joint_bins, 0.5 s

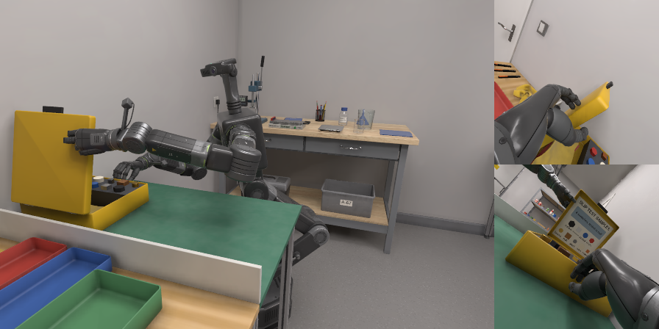R joints 40 14 -33 99 69 -38 -35, 552 72 832, 36 65 -67, 32 59 74, 6, tips 15 36 125, 21 57 125, 4 58 125, -13 58 121, -28 60 109. L joints 109 84 -85 96 123 -25 44, 586 382 1095, 45 -85 -27, -89 -43 -13, 46, tips 15 -16 124, 24 -77 125, 6 -78 125, -10 -40 66, -21 -39 60. Torso joints 173. Base. Camera 257 1408 1307, -17 -94 -29, -98 18 2

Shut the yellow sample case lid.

128 128 128 128 128 128 128 16 128 128 128 128 128 128 128 128 128 128 128 128 128 128 128 123 135 127 149 114 150 125 123 128 128 128 128 128 129 128 128 128 127 128 128 128 128 128 128 128 128 128
